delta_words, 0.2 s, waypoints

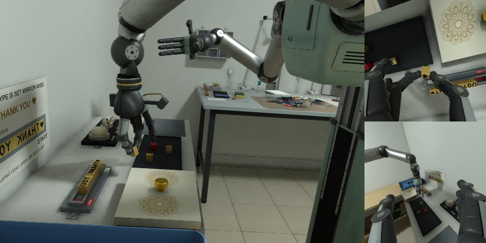R -11 28 1111, -45 7 -89, -88 12 45, 126, tips 0 -75 145, 23 74 147, 0 74 147, -23 74 147. L -108 270 697, 7 100 1, -32 3 -95, 13, tips 0 17 144, 23 -77 145, 0 -14 146, -23 -79 144. Base. Camera 1152, 2 27 96, 100 -7 0

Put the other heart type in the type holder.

R right 0 tipaway 0 L left 15 near 24 tipnear 4 ccw 19 tipleft 1 close 13t500493497i500500500m500511495r500502501 B500500500
